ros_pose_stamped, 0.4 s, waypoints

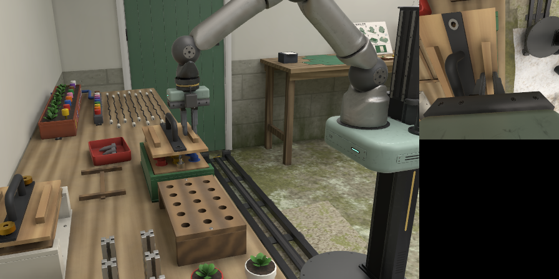R 630 31 138, 0 0 -100, -100 0 0, 15. Camera 849 1090 486, -24 -91 -33, -96 26 -3
pose: {position: {x: 0.6305, y: 0.0309, z: 0.1379}, orientation: {x: 0.707, y: -0.707, z: 0.001, w: 0.002}}
gripper: {position: 0.0154}

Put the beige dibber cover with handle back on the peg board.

pose: {position: {x: 0.6302, y: 0.0311, z: 0.1327}, orientation: {x: 0.707, y: -0.707, z: 0.005, w: 0.002}}
gripper: {position: 0.0000}
